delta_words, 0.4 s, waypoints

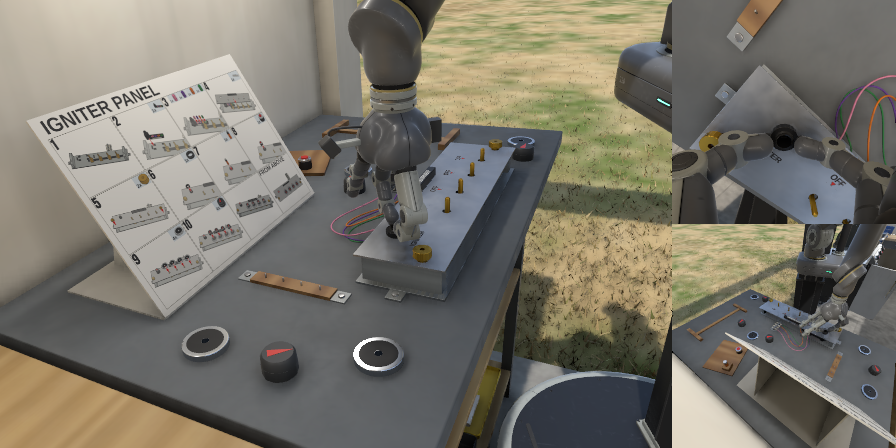R 60 366 690, 0 100 0, -24 0 97, 20, tips 0 -23 158, 30 125 157, 0 21 160, -30 124 157. Base. Camera 428, -3 46 89, 100 8 0

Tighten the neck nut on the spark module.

R right 0 cw 1 open 11t500496502i500500500m500507503r500500500 B500500500
